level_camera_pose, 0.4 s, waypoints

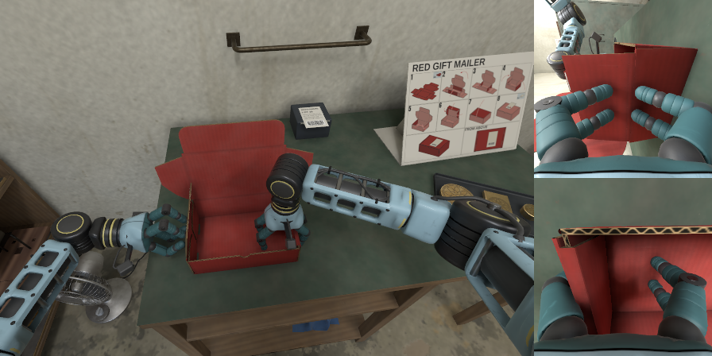R 35 579 325, -2 100 0, -99 -2 -13, 72, tips 18 -45 131, 19 44 131, -19 45 131, -19 -44 131. L -172 508 299, 98 18 12, -17 98 -2, 24, tips 19 21 110, 19 -19 113, -19 -19 113, -19 19 113. Base. Camera 595, 0 74 67, 100 0 0
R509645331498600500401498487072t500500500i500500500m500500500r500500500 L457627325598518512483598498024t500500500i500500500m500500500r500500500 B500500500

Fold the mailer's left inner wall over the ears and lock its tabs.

R509648331503600500401503487072i500500502m500502500r500501500 L459630325590542511458591495037t500506501i500493498m500491496r500507498
